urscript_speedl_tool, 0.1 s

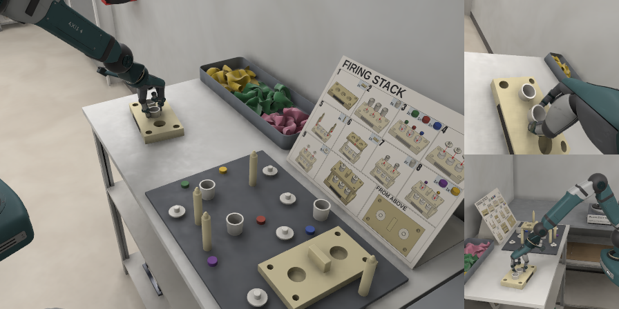R -230 645 1117, 0 100 0, 60 0 80, 20, tips 14 21 124, 15 67 125, 6 45 62. Base. Camera 688, 0 59 81, 100 0 0

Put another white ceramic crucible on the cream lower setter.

speedl(in_tool([0.000, 0.001, 0.008, 0.00, 0.00, 0.00]), a=5)
rq_move(243)
set_thumb([-0.006, -0.046, 0.002])
set_index([-0.006, 0.042, 0.010])
set_middle([0.000, 0.000, 0.000])
set_base([0.000, 0.000, 0.00])
